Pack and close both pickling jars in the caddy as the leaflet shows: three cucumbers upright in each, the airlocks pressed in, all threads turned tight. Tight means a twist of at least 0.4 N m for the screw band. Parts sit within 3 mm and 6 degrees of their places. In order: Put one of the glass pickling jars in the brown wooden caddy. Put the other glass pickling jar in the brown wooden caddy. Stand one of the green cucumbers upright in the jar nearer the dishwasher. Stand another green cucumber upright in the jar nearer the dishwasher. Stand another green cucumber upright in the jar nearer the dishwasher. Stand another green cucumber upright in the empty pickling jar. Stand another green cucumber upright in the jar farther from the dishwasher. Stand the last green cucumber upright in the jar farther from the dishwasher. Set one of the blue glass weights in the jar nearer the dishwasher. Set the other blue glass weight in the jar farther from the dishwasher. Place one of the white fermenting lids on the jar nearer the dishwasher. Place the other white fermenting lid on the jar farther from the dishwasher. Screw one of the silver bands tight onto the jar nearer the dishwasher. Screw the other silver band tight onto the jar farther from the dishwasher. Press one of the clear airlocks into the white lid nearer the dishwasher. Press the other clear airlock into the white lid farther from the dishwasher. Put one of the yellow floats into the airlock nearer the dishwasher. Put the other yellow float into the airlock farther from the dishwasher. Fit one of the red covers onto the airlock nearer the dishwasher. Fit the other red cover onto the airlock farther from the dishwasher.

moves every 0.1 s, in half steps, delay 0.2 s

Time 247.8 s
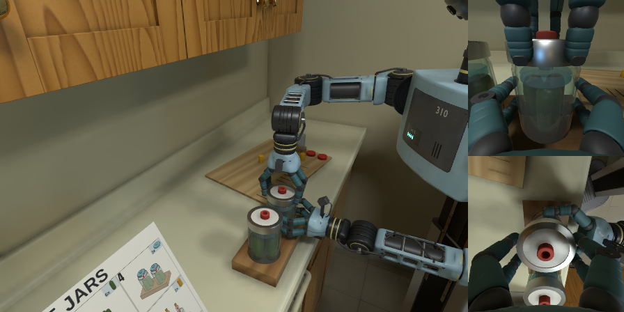C526 R530617422500600500589500455076t519454631i519547632m481546632r481454632e560562493 L531634422414500550550500586080t519548631i519452632m481452631r481548631e643624354

Ri501465495m501466495r501533495
Ri501465495m501466495r501533495
Ri502465495m502466495r502533495 Lt500484500i500523499m500524499r500477499
Ri502465495m502466495r502533495 Lt500496500i500505500m500506500r500495500
Ri502465495m502466495r502533495 Lt500502500i500498500m500498500r500502500
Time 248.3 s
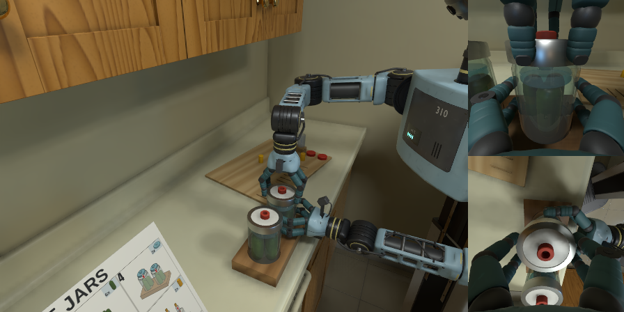C526 R530617422500600500591500459076t520454631i519547632m481546632r481454632e560562493 L531634422413500549549500587083t519549630i519450631m481451631r481550631e644624355

Ri502465495m502466495r502533495 Lt500504500i500497500m500497500r500503500
Ri502465495m502466495r502533495 Lt500507500i500494500m500494500r500506500
Ri502465495m502466495r502533495 L502498499t500508500i500492500m500492500r500507500
Ri502465495m502466495r502533495 Lt500504500i500496500m500495500r500505500
Ri502465495m502466495r502533495 Lm500498500r500502500
Ri502465495m502466495r502533495
Ri502465495m502466495r502533495
